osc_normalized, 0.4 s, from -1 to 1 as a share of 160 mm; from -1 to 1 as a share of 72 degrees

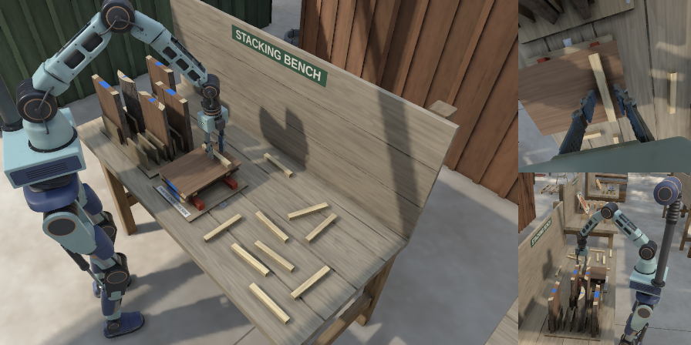R 553 -85 134, 1 0 -100, 95 30 1, 42. Base. Camera 191 -1221 1144, 31 65 -69, 90 -43 1

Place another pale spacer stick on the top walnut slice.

[0.105, -0.366, 0.119, -0.034, -0.008, -0.006, 0.39, 0.000, 0.000, 0.000]
